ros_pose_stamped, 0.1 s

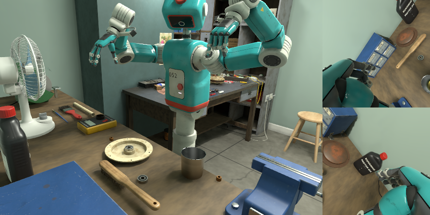R 415 3 1187, 0 0 -100, 100 0 0, 63, tips 10 -8 81, 14 69 82, 3 70 83, -8 70 80, -19 69 68. L 255 304 1231, 2 -2 -100, -100 3 -2, 47, tips 10 8 81, 10 -69 82, 4 -28 50, -7 -27 44, -14 -25 40. Camera 777 648 1288, -65 -69 -33, -73 68 2
right_pose: {position: {x: 0.4155, y: 0.0028, z: 1.1870}, orientation: {x: -0.707, y: -0.707, z: 0.001, w: 0.000}}
right_gripper: {position: 0.0634}
right_thumb: {thumb_x: 0.0098, thumb_y: -0.0076, thumb_z: 0.0813}
right_index: {index_x: 0.0139, index_y: 0.0694, index_z: 0.0821}
right_middle: {middle_x: 0.0026, middle_y: 0.0698, middle_z: 0.0827}
right_ring: {ring_x: -0.0083, ring_y: 0.0701, ring_z: 0.0803}
right_little: {little_x: -0.0186, little_y: 0.0686, little_z: 0.0676}
left_pose: {position: {x: 0.2554, y: 0.3039, z: 1.2305}, orientation: {x: 0.697, y: -0.717, z: 0.012, w: 0.001}}
left_gripper: {position: 0.0468}
left_thumb: {thumb_x: 0.0100, thumb_y: 0.0077, thumb_z: 0.0812}
left_index: {index_x: 0.0098, index_y: -0.0694, index_z: 0.0817}
left_middle: {middle_x: 0.0037, middle_y: -0.0285, middle_z: 0.0496}
left_ring: {ring_x: -0.0068, ring_y: -0.0266, ring_z: 0.0440}
left_little: {little_x: -0.0140, little_y: -0.0254, little_z: 0.0399}

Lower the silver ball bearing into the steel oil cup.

right_pose: {position: {x: 0.4155, y: 0.0030, z: 1.1871}, orientation: {x: -0.707, y: -0.707, z: 0.002, w: 0.000}}
left_pose: {position: {x: 0.2788, y: 0.3183, z: 1.2095}, orientation: {x: 0.675, y: -0.737, z: 0.039, w: 0.001}}
left_thumb: {thumb_x: 0.0099, thumb_y: 0.0076, thumb_z: 0.0813}
left_index: {index_x: 0.0097, index_y: -0.0695, index_z: 0.0820}
left_middle: {middle_x: 0.0036, middle_y: -0.0279, middle_z: 0.0500}
left_ring: {ring_x: -0.0069, ring_y: -0.0267, ring_z: 0.0445}
left_little: {little_x: -0.0141, little_y: -0.0253, little_z: 0.0402}
